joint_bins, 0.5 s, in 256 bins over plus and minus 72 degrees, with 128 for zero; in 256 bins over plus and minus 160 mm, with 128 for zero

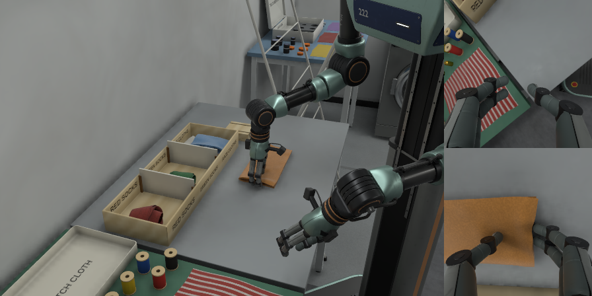R joints -14 -1 92 -4 -80 -47, 311 -244 19, -5 -6 -100, 67 73 -7, 47, tips 0 -32 145, 12 32 146, -12 31 147. L joints -11 5 98 32 -68 -5, 431 169 105, 33 -42 -85, -94 -8 -33, 29, tips 0 24 145, 12 -22 147, -12 -23 147. Torso joints 940. Base. Camera 857 807 800, -32 -81 -50, -93 37 -1

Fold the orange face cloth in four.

127 129 129 127 127 128 9 128 141 124 128 116 126 128 116 126 128 128 128 128 128 128 59 128 128 128 128 128 128 128 128 128 128 128 128 128
